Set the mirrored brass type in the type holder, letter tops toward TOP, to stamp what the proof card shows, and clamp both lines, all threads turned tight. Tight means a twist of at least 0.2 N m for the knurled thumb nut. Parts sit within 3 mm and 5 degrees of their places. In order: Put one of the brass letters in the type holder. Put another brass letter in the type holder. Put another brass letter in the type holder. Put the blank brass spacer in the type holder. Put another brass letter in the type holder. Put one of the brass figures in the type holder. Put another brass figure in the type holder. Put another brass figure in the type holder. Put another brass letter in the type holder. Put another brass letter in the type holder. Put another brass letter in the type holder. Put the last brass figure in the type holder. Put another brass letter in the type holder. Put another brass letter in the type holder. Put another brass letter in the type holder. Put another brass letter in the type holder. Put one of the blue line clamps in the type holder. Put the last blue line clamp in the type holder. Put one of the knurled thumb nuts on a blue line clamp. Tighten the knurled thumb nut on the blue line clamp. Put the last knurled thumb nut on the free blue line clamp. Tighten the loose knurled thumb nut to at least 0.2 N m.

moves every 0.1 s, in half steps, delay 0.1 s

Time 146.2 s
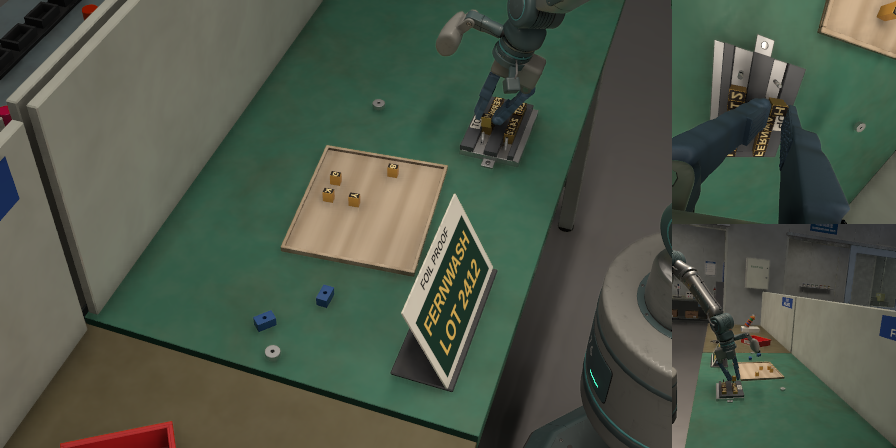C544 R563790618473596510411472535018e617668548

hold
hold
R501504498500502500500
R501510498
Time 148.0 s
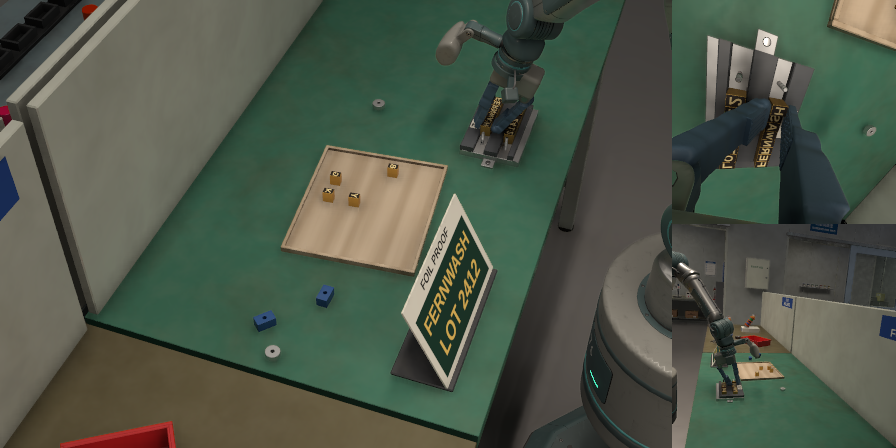C544 R563795619474596510411472536018e616670552

hold
R502504499
R501498498
R503486497501500502495
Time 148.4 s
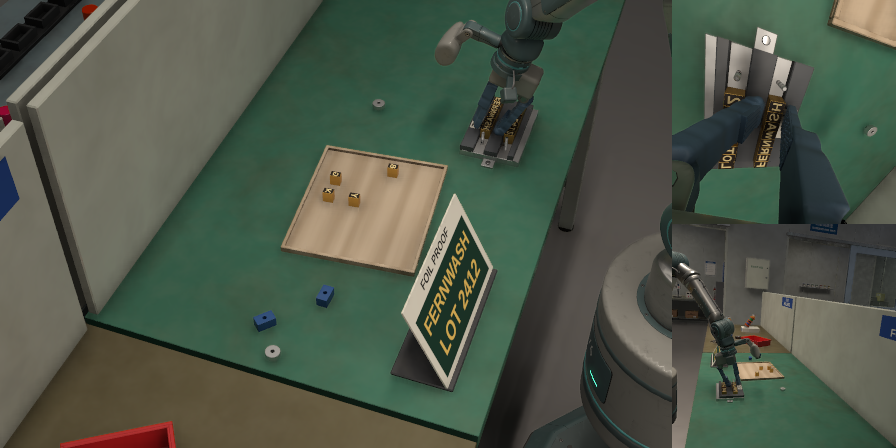C544 R563795619474596510411472536026e615670552

R503474495
R497460490
R488452480
R470454456
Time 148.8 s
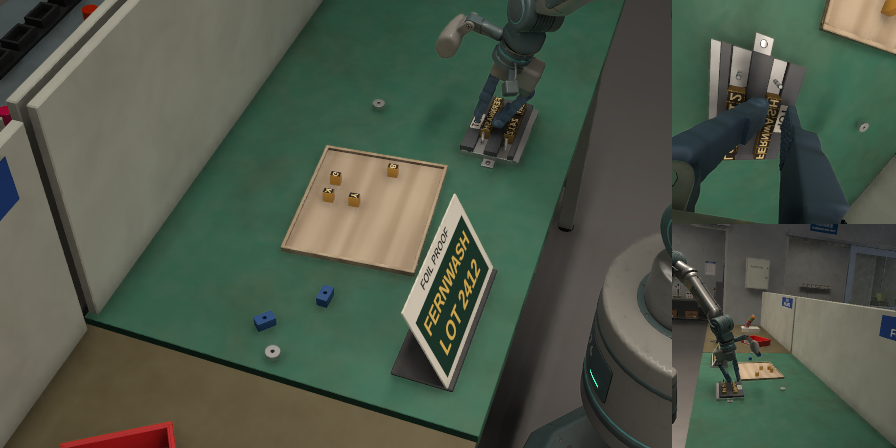C544 R562789617473596511411471536020e618668547

R451464433
R435472412
R428478403500500500505
R425484400
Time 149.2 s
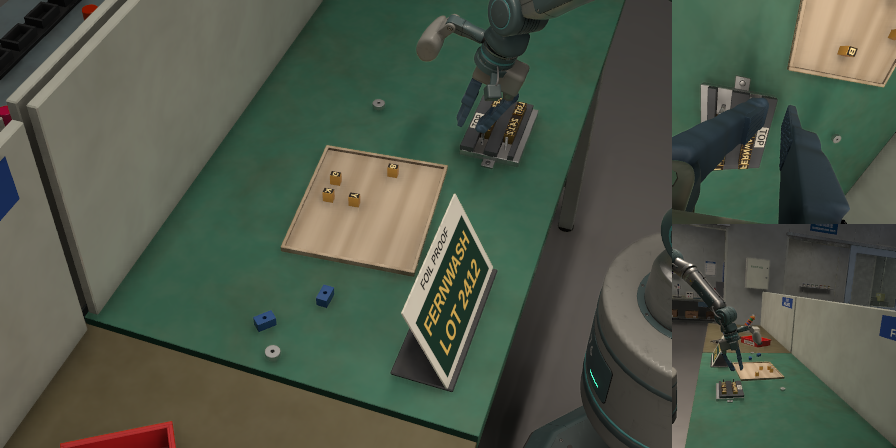C544 R549783601474596511411471536020e617665537

R425488400
R425490400
R425490400
R425494398
